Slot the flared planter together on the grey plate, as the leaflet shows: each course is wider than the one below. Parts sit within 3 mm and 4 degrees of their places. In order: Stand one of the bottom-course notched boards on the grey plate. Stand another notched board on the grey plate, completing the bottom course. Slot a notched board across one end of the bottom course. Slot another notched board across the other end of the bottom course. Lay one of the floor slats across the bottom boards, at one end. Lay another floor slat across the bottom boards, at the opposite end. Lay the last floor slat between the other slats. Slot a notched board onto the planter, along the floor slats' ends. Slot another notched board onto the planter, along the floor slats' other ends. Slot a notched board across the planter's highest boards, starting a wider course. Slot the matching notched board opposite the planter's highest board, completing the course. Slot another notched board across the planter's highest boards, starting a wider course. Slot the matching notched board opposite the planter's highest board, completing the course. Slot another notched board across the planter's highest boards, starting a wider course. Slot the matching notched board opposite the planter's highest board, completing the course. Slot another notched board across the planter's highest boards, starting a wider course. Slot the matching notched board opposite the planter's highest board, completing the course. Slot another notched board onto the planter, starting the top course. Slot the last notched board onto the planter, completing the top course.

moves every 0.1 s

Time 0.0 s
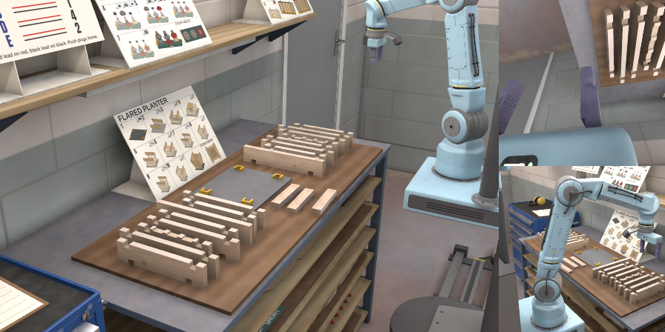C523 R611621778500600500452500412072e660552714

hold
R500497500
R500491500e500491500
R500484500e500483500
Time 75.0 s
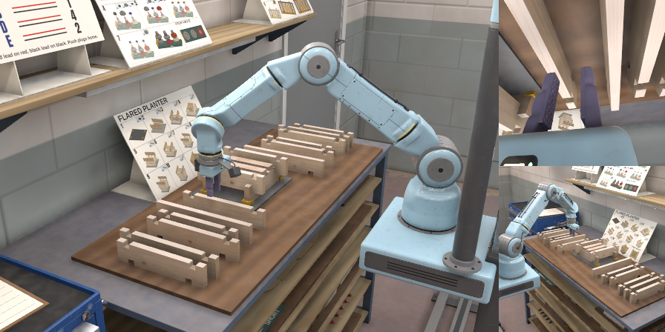C523 R468677608500600500452500412027e539582607

R488505463
R492504473
R495502486500500500500
hold
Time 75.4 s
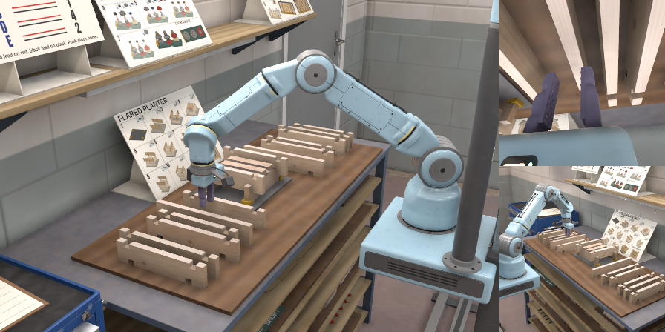C523 R464679598500600500452500412027e535586600

hold
hold
R492504485
R485507472
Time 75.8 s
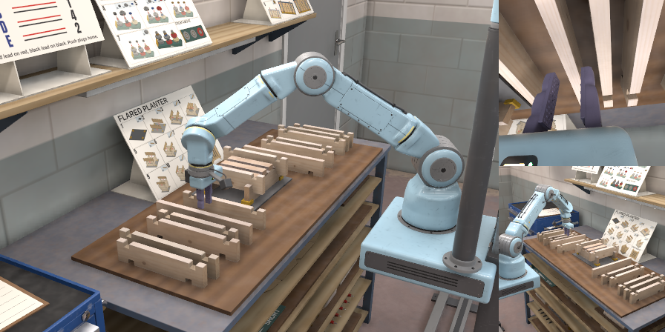C523 R462680594500600500452500412027e534587599

R486511473
R491513484
R495519492
R498524497
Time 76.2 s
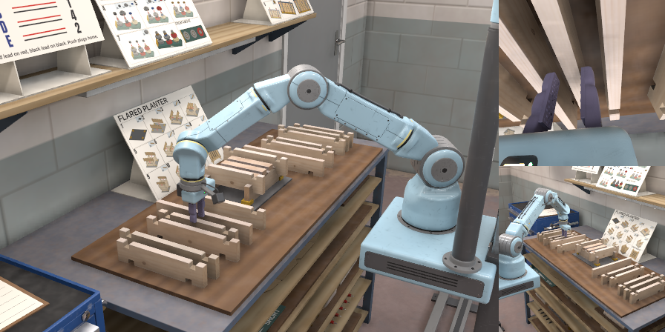C523 R459687588500600500452500412027e530594594

R500524500
R501520502
R501514502
R501507502
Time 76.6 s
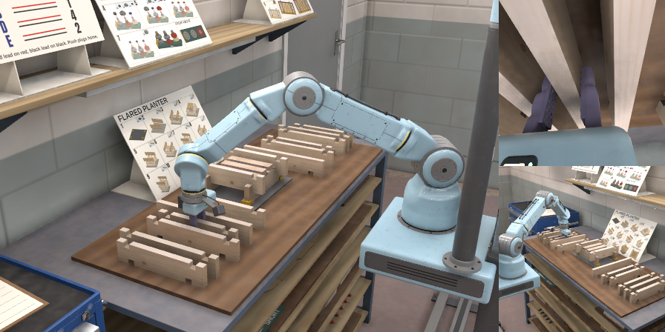C523 R459694588500600500453500412027e528598594

R500502501
hold
R500500500500500500473
hold
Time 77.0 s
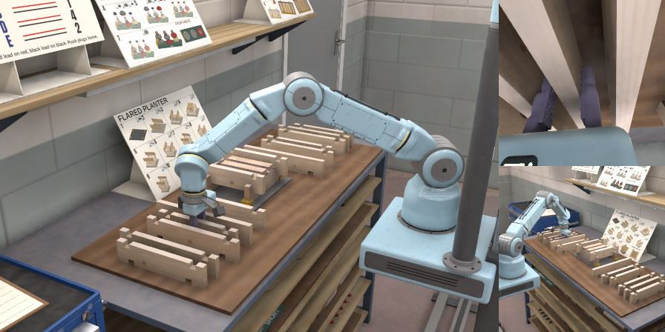C523 R459695588500600500453500412025e528599595

hold
hold
hold
hold
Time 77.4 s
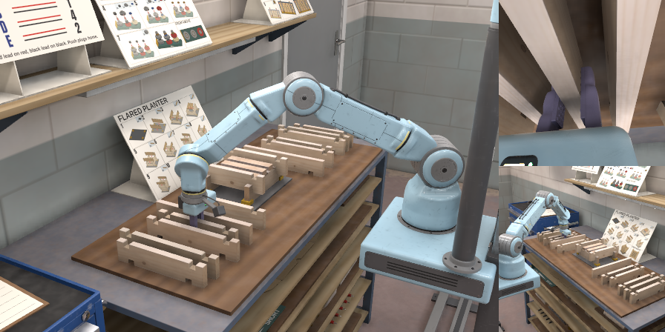C523 R459695588500600500453500412016e528599595

hold
hold
R500487500
R500472500
R501458501500496500500
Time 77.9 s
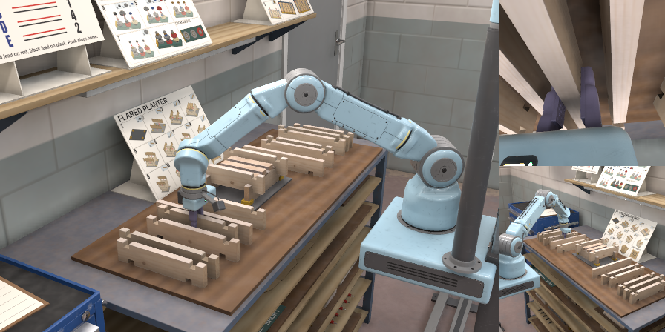C523 R459689588500600500452500412016e529595595

R501454503501492500500
R502457512500487500500
R504466523500483500500
R504477534500481500500
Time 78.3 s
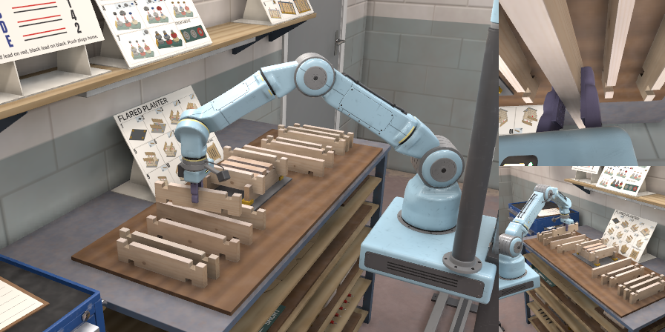C523 R460671594500600500470500405016e535586599

R505485538500481500500
R506492542500481499500
R506496543500482500500
R506498543500482500500
